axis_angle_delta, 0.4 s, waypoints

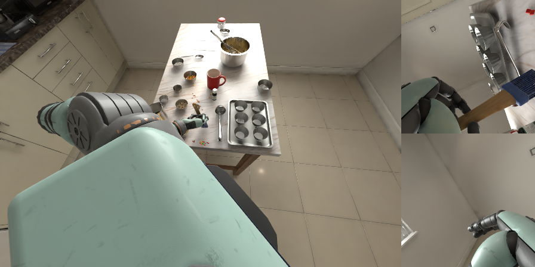R 495 54 1396, 50 83 -25, 85 -53 -8, 81, tips 13 -10 103, 18 89 104, 3 90 105. L 263 347 924, 73 58 -37, -66 74 -15, 5, tips 15 -26 90, 15 -51 92, 5 -37 54. Head 52 60. Camera 63 53 1417, 25 39 -89, 78 -62 -5

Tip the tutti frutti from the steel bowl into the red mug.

right position: 0.1 0.1 0.0; rotation: 0.88 0.11 -0.46 0.2
left position: 4.6 7.9 1.1; rotation: 0.26 0.35 0.90 6.0; gripper: 0.0; thumb: 0.1 -0.4 -0.2; index: 0.1 0.3 -0.1; middle: 0.0 0.0 0.1
head: -0.1 -0.1
